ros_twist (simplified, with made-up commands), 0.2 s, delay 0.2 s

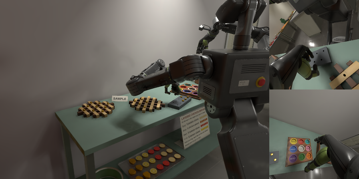R 463 -104 328, 1 0 -100, 100 0 1, 96, tips 15 -12 123, 21 106 124, 4 106 125, -13 107 122, -28 104 102. L 367 148 67, 0 -1 -100, 59 80 -1, 14, tips 17 -26 106, 17 -67 108, 6 -44 74, -10 -41 66, -21 -40 59. Base. Camera -663 638 484, 92 -21 -32, -22 -98 0

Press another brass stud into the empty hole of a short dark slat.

right_twist: {linear: {x: 0.000, y: -0.003, z: 0.000}, angular: {x: 0.00, y: 0.00, z: 0.00}}
right_gripper: {position: 0.096}
right_thumb: {thumb_x: 0.000, thumb_y: 0.000, thumb_z: 0.000}
right_index: {index_x: 0.000, index_y: 0.000, index_z: 0.000}
right_middle: {middle_x: 0.000, middle_y: 0.000, middle_z: 0.000}
right_ring: {ring_x: 0.000, ring_y: 0.000, ring_z: 0.000}
right_little: {little_x: 0.000, little_y: 0.000, little_z: 0.000}
left_twist: {linear: {x: -0.022, y: -0.130, z: -0.054}, angular: {x: 0.01, y: 0.01, z: -0.42}}
left_gripper: {position: 0.014}
left_thumb: {thumb_x: 0.000, thumb_y: 0.000, thumb_z: 0.000}
left_index: {index_x: 0.000, index_y: 0.000, index_z: 0.000}
left_middle: {middle_x: 0.000, middle_y: 0.000, middle_z: 0.000}
left_ring: {ring_x: 0.000, ring_y: 0.000, ring_z: 0.000}
left_little: {little_x: 0.000, little_y: 0.000, little_z: 0.000}
cmd_vel: {linear: {x: 0.000, y: 0.000}, angular: {z: 0.00}}
